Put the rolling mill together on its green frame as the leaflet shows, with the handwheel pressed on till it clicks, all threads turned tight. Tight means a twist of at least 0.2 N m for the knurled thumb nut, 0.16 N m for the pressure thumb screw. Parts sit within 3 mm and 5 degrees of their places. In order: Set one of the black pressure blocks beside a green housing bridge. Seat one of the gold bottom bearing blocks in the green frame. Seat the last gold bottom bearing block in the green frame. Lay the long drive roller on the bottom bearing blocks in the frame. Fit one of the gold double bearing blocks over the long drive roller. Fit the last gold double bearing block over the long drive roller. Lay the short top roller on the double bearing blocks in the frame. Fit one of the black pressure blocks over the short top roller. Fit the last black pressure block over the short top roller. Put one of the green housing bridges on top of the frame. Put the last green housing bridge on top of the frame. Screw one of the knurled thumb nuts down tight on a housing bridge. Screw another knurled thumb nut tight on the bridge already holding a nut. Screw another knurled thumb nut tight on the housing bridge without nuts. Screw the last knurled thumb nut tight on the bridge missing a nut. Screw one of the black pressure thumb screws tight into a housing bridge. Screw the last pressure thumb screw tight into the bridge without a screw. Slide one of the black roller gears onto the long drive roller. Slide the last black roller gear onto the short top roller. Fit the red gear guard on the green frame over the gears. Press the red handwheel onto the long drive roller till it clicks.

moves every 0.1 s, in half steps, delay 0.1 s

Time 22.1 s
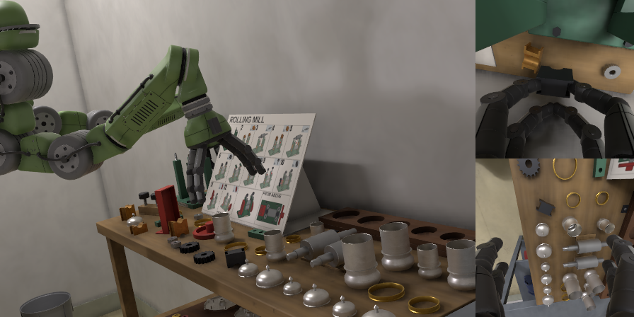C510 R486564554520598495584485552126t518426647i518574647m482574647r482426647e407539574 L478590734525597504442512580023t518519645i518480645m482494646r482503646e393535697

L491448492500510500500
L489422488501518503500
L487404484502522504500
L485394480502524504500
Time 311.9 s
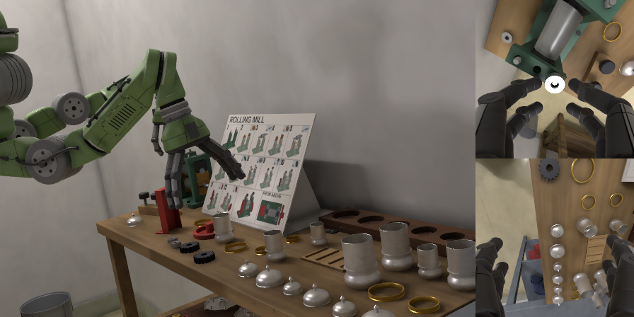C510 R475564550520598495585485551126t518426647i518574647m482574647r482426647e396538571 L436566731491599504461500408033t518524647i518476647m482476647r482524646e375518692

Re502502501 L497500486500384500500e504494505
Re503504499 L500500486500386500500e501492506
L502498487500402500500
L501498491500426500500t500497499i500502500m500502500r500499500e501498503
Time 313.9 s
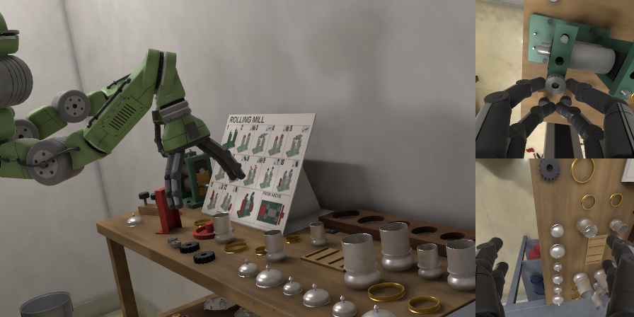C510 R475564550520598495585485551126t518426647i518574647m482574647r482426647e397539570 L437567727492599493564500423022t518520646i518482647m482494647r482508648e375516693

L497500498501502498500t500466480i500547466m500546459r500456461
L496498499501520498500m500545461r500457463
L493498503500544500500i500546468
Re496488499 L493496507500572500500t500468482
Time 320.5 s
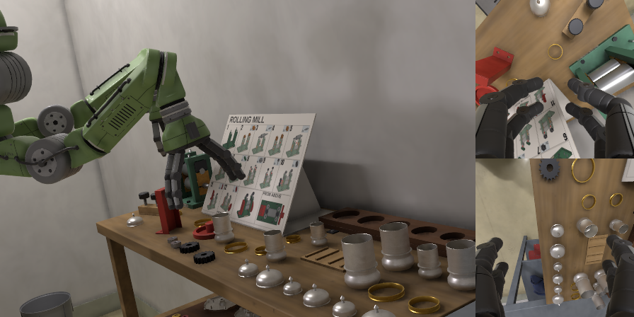C510 R475564550520598495585486551126t518426647i518574647m482574647r482426647e396538571 L443560687506600500510500600030t518524647i518477646m482477647r482523647e368524672

L499498391500436500500e497492454
L498498390503436499500e503500456
L498500390501434498500e504498455
L499500391501434498500e509492455
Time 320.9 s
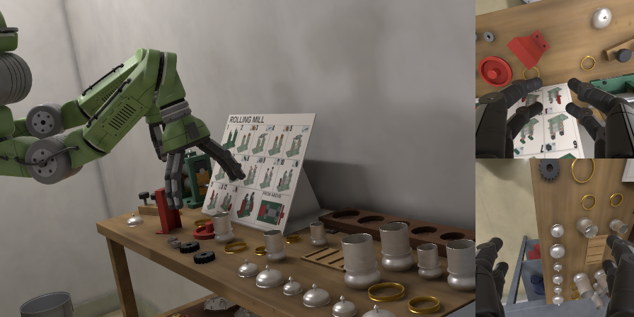C510 R475564550520598495585485551126t518426647i518574647m482574647r482426647e396538571 L443560663505600504463498593031t518523647i518477646m482477647r482523647e367522662

L499502391499436497500
L500508393501436496500
L499526402501440496500e510502456
L498546414501448496500
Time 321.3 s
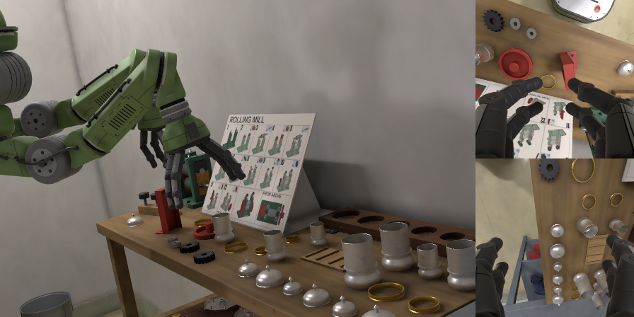C510 R475564550520598494585486551126t518426647i518574647m482574647r482426647e396538571 L443561640504600508424498565031t518523647i518477646m482477647r482523647e368520652

L498568436499462497500
L498584457499474497500
L496596478499486497500
L496600492499494497500
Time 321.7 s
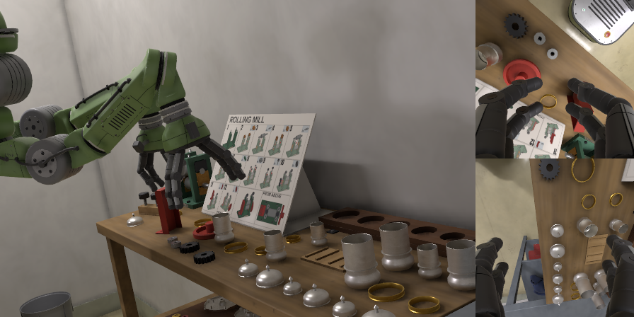C510 R475564549520598495585485551126t518426647i518574647m482574647r482426647e396538571 L443575625503599510408499539031t518524647i518476646m482477647r482523647e370525645

L496588502
L498570503
L498540503
hold
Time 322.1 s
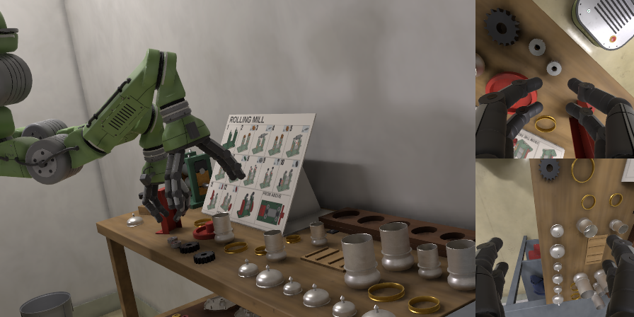C510 R475564550520598495585485551126t518426647i518574647m482574647r482426647e396538571 L443593624503599510407499536031t518524647i518476646m482477647r482523647e369534645

hold
hold
hold
hold
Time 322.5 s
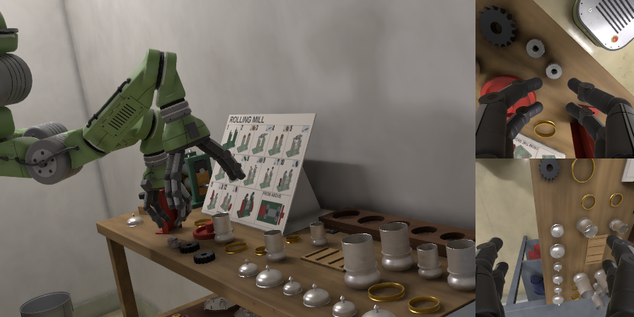C510 R475564550520598495585485551126t518426647i518574647m482574647r482426647e396538571 L443595624504599510407500536031t518524647i518476646m482477647r482523647e369535645

L499500502
hold
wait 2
L498516499
L499532497
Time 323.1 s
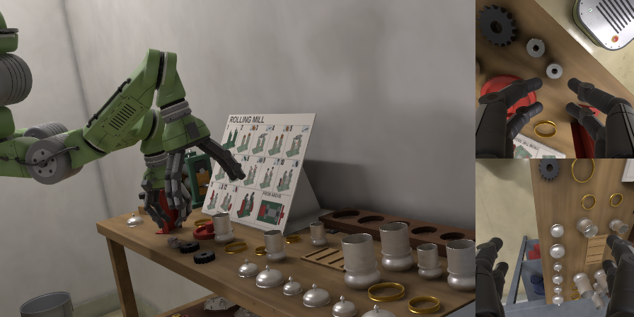C510 R475564550520598495585485551126t518426647i518574647m482574647r482426647e396538571 L443596624504599510407500536031t518524647i518476646m482477647r482523647e369535645

L498536499
L498532499
L497528501
L497520501t500497500i500502500m500503500r500497500
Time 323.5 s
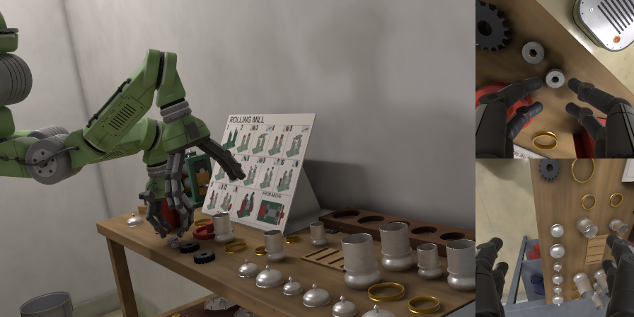C510 R475564550520598495585485551126t518426647i518574647m482574647r482426647e396538571 L444603624503599510407499536031t518524647i518476646m482477647r482523647e369538645

L497510501t500495500i500505500m500505500r500495500
Lm500505500r500495500
Lt500495500i500504500m500505500r500495500
Lt500495500i500505500m500505500r500495500
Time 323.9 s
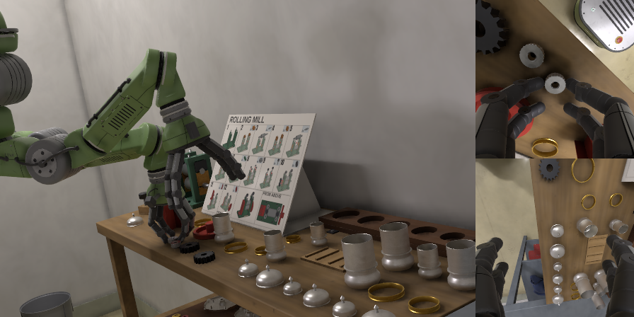C510 R475564550520598495585485551126t518426647i518574647m482574647r482426647e396538571 L444606623504599510407500536024t518520647i518479646m482480647r482519647e369539645

Lt499500500i500502500m500505500r500495500
Lt500501500i500499500m500505500r500495500
Li500500499m500505500r500495500
Lm500505500r500495500
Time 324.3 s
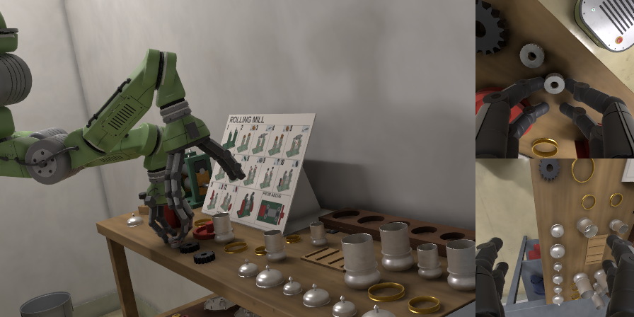C510 R475564550520598495585485551126t518426647i518574647m482574647r482426647e396538571 L444605623504599510407500536023t518519647i518480647m482486647r482514647e369539645

Lm500505500r500494500
Li500499501m500505500r500494500
Lm500505500r500495500
Lt500493497i500510497m500510495r500490495
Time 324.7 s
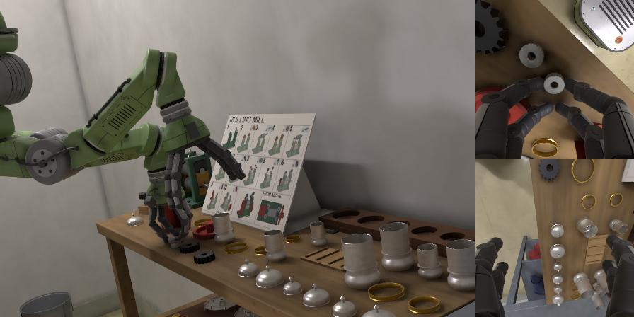C510 R475564550520598495585485551126t518426647i518574647m482574647r482426647e396538571 L444606623504599510407500536023t518518647i518479646m482492647r482508647e369539645

Lt500479491i500529487m500527483r500473483
Lt500468482i500543473m500540467r500460467
Lt500467480i500545470m500542464r500458463
Lt500467480i500545469m500542464r500458463
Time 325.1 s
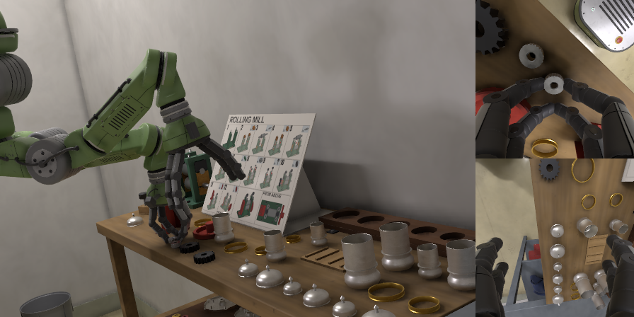C510 R475564550520598495585485551126t518426647i518574647m482574647r482426647e396538571 L444606623504599510407500536017t518515646i518482645m482495645r482504645e369539645

Li500545470m500542465r500458464
Lt500468481
L497498501
L497496501
L497488501
L497478501
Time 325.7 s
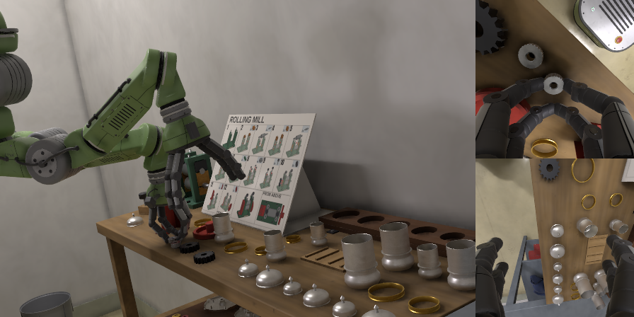C510 R475564550520598495585485551126t518426647i518574647m482574647r482426647e396538571 L444606623503599510407500536016t518514645i518482645m482495645r482504645e369539645

L497468501
L497460501
L497458501e503488499
L497462501e503492499
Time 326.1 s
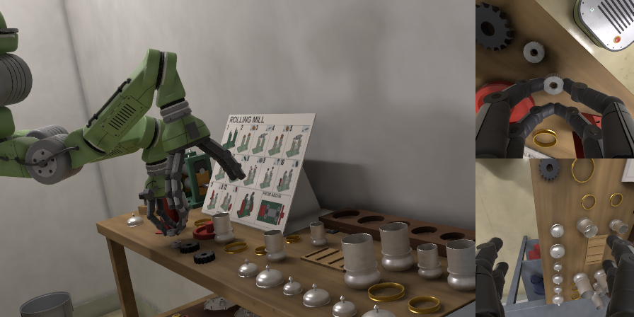C510 R475564550520598495585485551126t518426647i518574647m482574647r482426647e396538571 L444600623504599510407500536016t518514645i518482645m482495645r482504645e369536645

L497476501
hold
hold
hold
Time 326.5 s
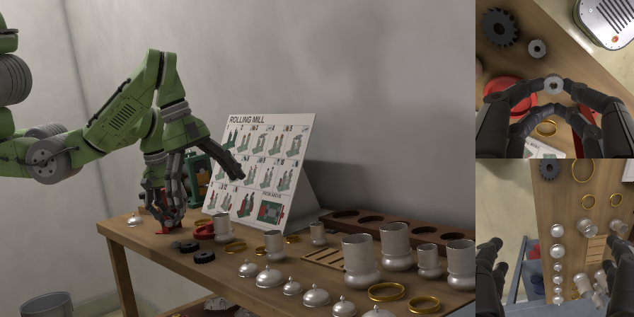C510 R475564550520598495585485551126t518426647i518574647m482574647r482426647e396539571 L443595623504599510407500536016t518514645i518482645m482495645r482504645e369535645

L497476501
L497452501
L499426502
L498410503
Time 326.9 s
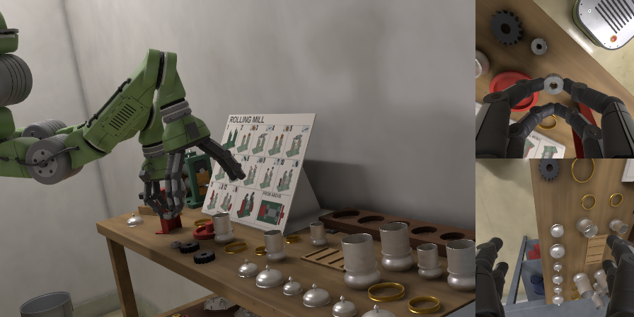C510 R475564550520598495585485551126t518426647i518574647m482574647r482426647e396538571 L443588623504599510407500536016t518514645i518482645m482495645r482504645e369533645

L498402513500496500500
L500406529499490502500
L499420548499482502500e509458518
L499434565499476502500e508474524
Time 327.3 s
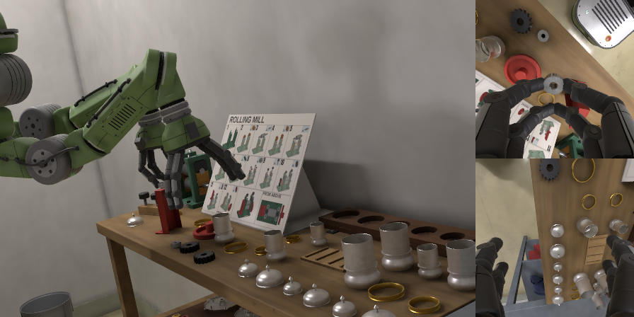C510 R475564549520598495585485551126t518426647i518574647m482574647r482426647e396539571 L444568628503600509405500532016t518514645i518482645m482495645r482504645e370523646

L501456583497470501500e506486533
L501472598498466499500e505494539
L500488604500464500500e503496541
L500494604500462500500e503496541
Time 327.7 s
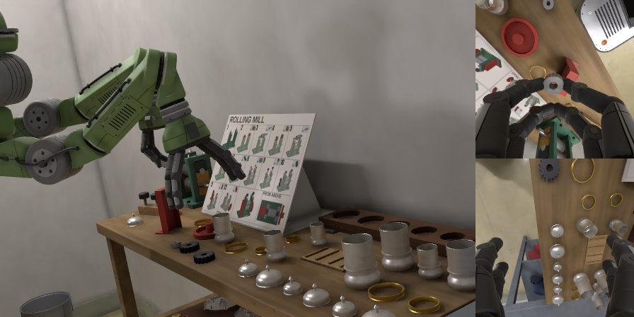C510 R475564550520598495585485551126t518426647i518574647m482574647r482426647e396538571 L444560646502600508400501509016t518514645i518482645m482495645r482504645e370519653

L500498604499462502500
L501498605499462502500e511498541
L501498605500464500500e512502542
L501498605501464498500e512500542
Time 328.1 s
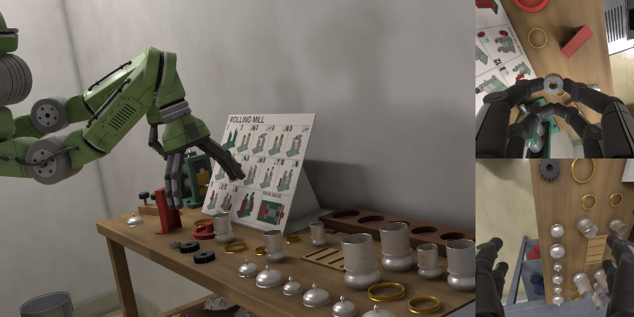C510 R475564550520598495585485551126t518426647i518574647m482574647r482426647e396539571 L445560669498600507402500481016t518514645i518482645m482495645r482504645e371518662

L500498604503462499500e512496542
L500498604502462501500e516492545
L498498605500462500500e517490546
L501498605501464498500e518490548
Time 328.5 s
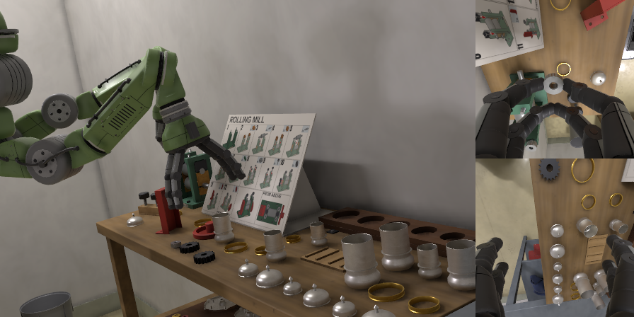C510 R475564550520598495585485551126t518426647i518574647m482574647r482426647e396539570 L446560691496600506411499454016t518514645i518482645m482495645r482504645e374517671

L501498605503464499500e521488548
L500498604503462499500e523486552
Re502498501 L500498604503462499500e526494554
L500498604503464499500
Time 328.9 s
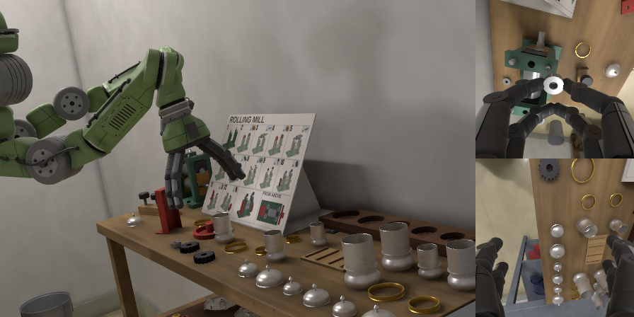C510 R475564550520598495585485551126t518426647i518574647m482574647r482426647e396539570 L447560714493600505427499431016t519514645i518482645m482495645r482504645e379514682

L500498599503466499500
L501498590503468499500
L500500568503476499500
L500504543504484498500
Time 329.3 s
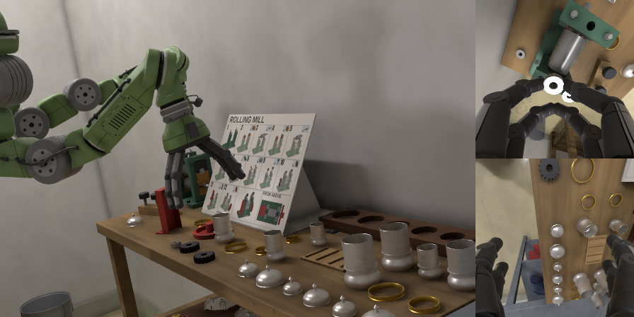C510 R475564550520598495585485551126t518426647i518574647m482574647r482426647e396538570 L447560734491599504447499415016t519514645i518482645m482495645r482504645e385510695

L498514521
L499518504
L497514498
hold
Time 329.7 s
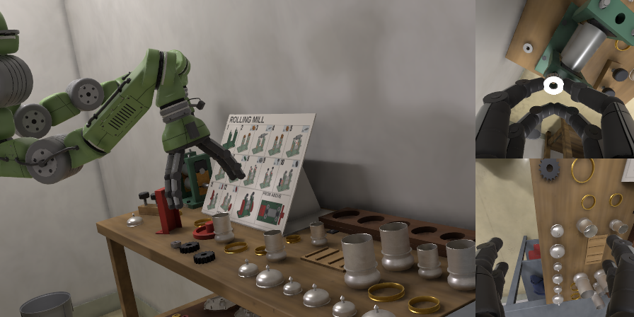C510 R475564550520598495585485551126t518426647i518574647m482574647r482426647e396538571 L447563738491599505451500413016t519514645i518482645m482495645r482504645e386510698

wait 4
L497498498
Lt500469481i500546469
hold
hold
L497504498501500503500
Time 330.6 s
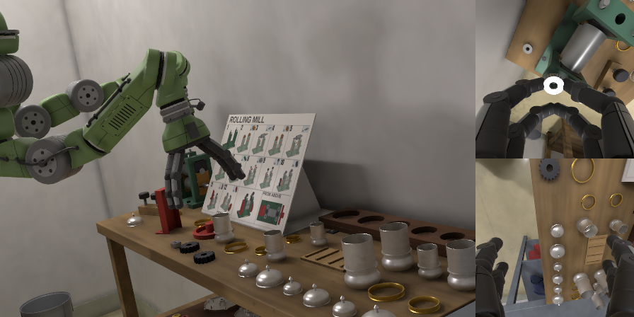C510 R475564550520598495585485551126t518426647i518574647m482574647r482426647e396538570 L447563738492600505451501413016t519514645i518482645m482495645r482504645e385511697

L497508498504500505500
L497510498
L497508498
L496506499
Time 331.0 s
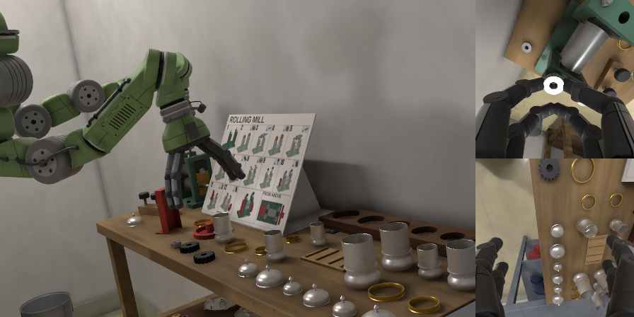C510 R475564550520598495585485551126t518426647i518574647m482574647r482426647e396538571 L447565738489599507451501413016t519514645i518482645m482495645r482504645e386511697

hold
hold
L501500503498524499500
L504498508495552497500
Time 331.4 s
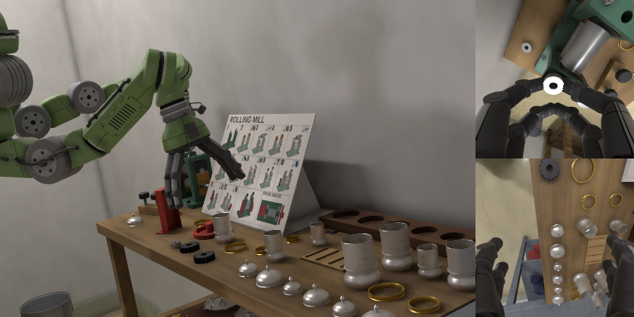C510 R475564550520598495585485551126t518426647i518574647m482574647r482426647e396538571 L447566738489599507451501413016t519514645i518482645m482495645r482504645e386512697

L508498510497582498500
L510498510498604499500
L513498506500614500500
L515498503500614500500
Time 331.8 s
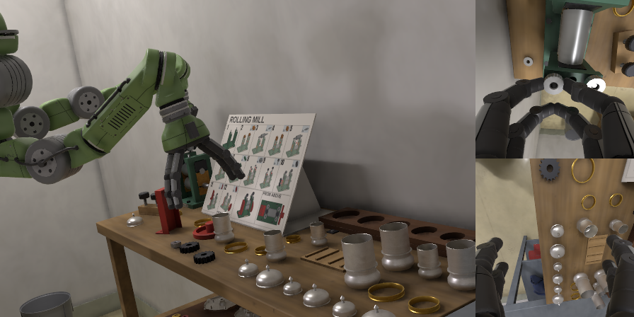C510 R475564550520598495585485551126t518426647i518574647m482574647r482426647e396538571 L449566740495599509412500452016t519514645i518482645m482495645r482504645e385517697

L516498498500614500500
L515498496500616500500
L513498492500616500500
L511498488498614499500
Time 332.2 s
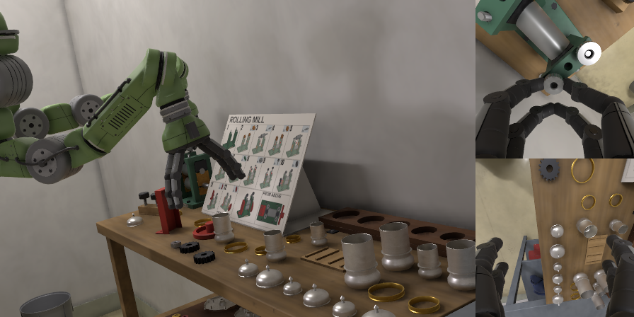C510 R475564550520598494585485551126t518426647i518574647m482574647r482426647e396538571 L453566741503599510406500535016t519514645i518482645m482495645r482504645e385522698

L508498484498614499500
L505498482500616500500
L501498481500616500500
L498498482500614500500
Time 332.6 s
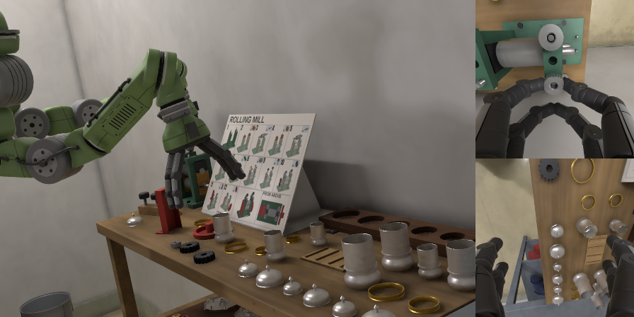C510 R475564550520598494585486551126t518426647i518574647m482574647r482426647e396538571 L455566738510599504466500594016t519515645i518482645m482495645r482504645e385525698

L494498481500614500500
L491498482500614500500
L487500484500614500500
L485500487499612502500t500475487i501536479m500534476r500466475
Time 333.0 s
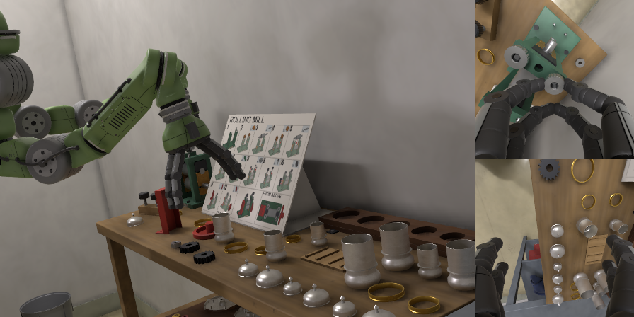C510 R475564550520598495585485551126t518426647i518574647m482574647r482426647e396538570 L455566734509599495548500588016t519515645i518483645m482495645r482504645e385526699

L484498492499592502500t500491497i500514495m500513494r500487494
L486498495500566500500t500501500i500500501m500500501r500500501
L489498498500536500500t500501500i500499500m500499500r500501500
L494498498500514500500t500501499i500499499m500499499r500501499
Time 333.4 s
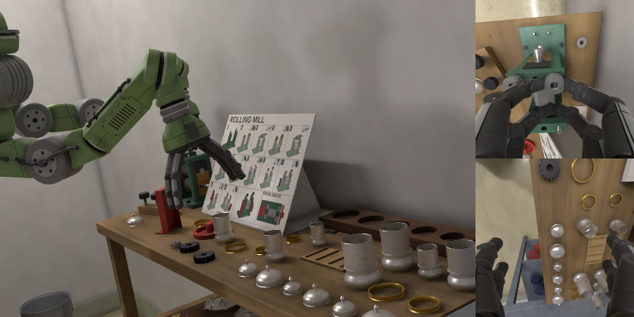C510 R475564550520598495585485551126t518426647i518574647m482574647r482426647e396538570 L453566732504599491593500538019t519517646i518482646m482494646r482506646e386525700

L496498499t500501500i500498500m500499499r500501499
L497496501500494500500t500505500i500494500m500494500r500506500
L500494500500474500500t500509501i500492501m500485501r500515501
L503494502500448500500i500494501r500515501
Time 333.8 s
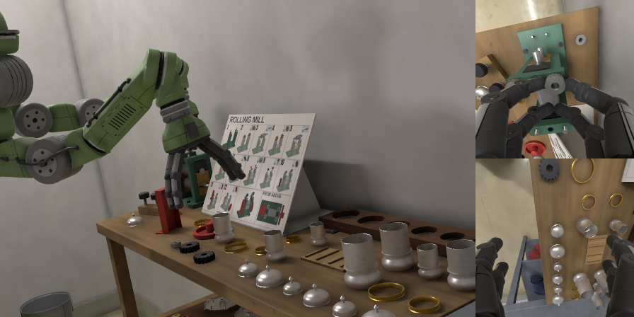C510 R475564550520598495585485551126t518426647i518574647m482574647r482426647e396538571 L453566732503599491594500533025t519520646i518479646m482491646r482508646e386525700

L505496506500420500500t500503500i500498500m500489500
L506498509500398500500t500498500i500502500m500495500
L507498512500386500500r500502500
L504498512500386500500
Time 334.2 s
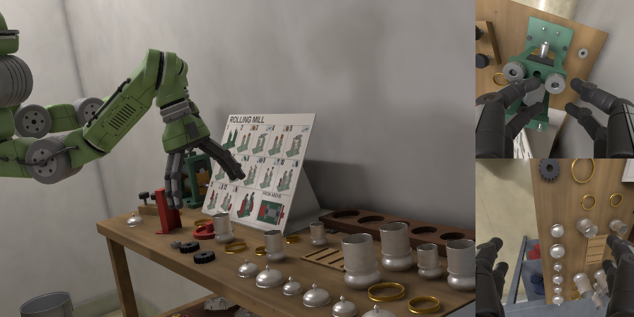C510 R475564550520598495585485551126t518426647i518574647m482574647r482426647e396538571 L455565734508600494563500578036t519526646i518474646m482477646r482523647e386524700

L500498514501386498500r500501500
L497498515501386498500
L493498514500386500500
L490498515500386500500
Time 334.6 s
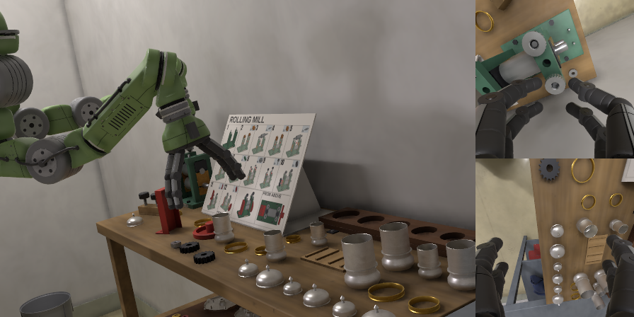C510 R475564550520598495585485551126t518426647i518574647m482574647r482426647e396538571 L456565737510599502482500598032t519524646i518476646m482477646r482524647e384523698

L487498513500386500500
L486498510501384498500
L484498506500384500500
L483498503500386500500
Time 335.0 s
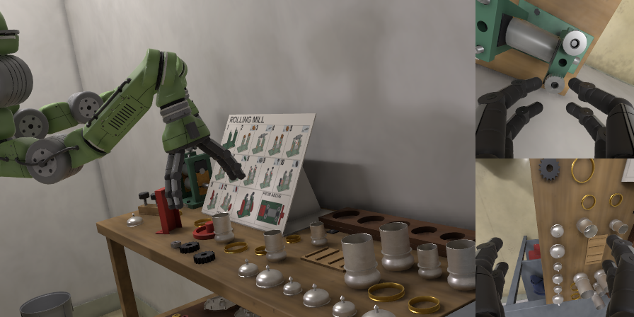C510 R475564550520598495585485551126t518426647i518574647m482574647r482426647e396538571 L453565740505599509414500551032t519524646i518476646m482477646r482524647e384519697

L483498500500386500500
L481500496500386500500
L482498495500386500500
L484496492500388500500
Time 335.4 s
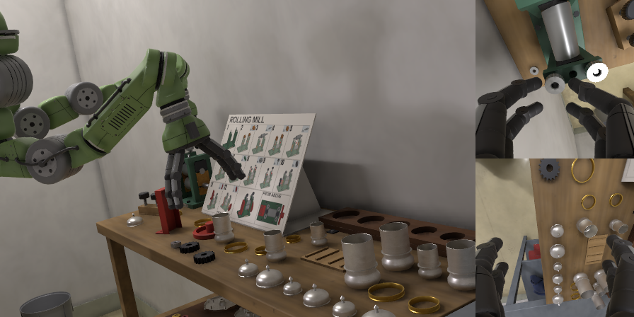C510 R475564550520598495585485551126t518426647i518574647m482574647r482426647e396538571 L450565740497600509405500468032t519524646i518476646m482477646r482524647e385512697

L487498491500408500500
L490498493502434501500t500498500i500502500m500502500r500497499
L493500495500464500500t500496500i500504500m500504500r500494499
L497500498t500496500r500495500
